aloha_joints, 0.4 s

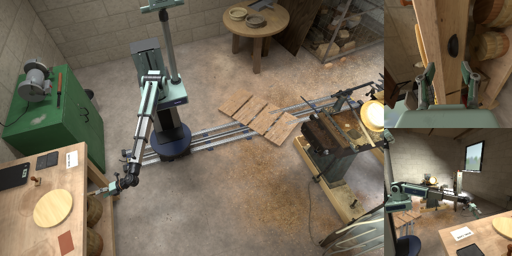R joints 23 79 142 142 -75 -65 4, 724 -499 116, 0 -95 -31, 0 31 -95, 59. Torso joints 556. Base. Camera 1433 37 1499, -59 8 -80, 26 96 -9
[0.398, 1.385, 0.142, 0.142, -1.302, -1.142, 0.063, 0.61, 0.556, 0.000, 0.000, 0.000]

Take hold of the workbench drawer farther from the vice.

[0.447, 1.215, 0.151, 0.151, -1.706, -1.140, 0.379, 0.58, 0.556, 0.000, 0.000, 0.000]
